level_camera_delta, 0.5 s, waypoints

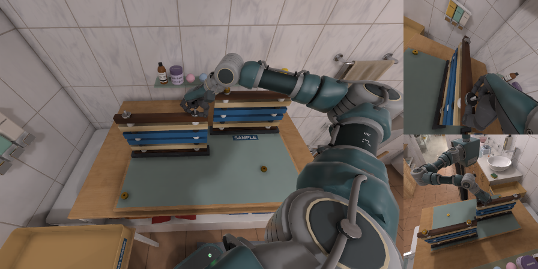R -26 403 440, 0 100 1, -92 -1 40, 17, tips 17 25 106, 17 68 107, 6 45 64, -10 43 57, -22 41 52. Base. Head -32 50. Camera 1520, 0 76 65, 100 0 0

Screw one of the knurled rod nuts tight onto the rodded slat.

R500500500500500500514t497490500i498510500m500499507r500500504l500500503
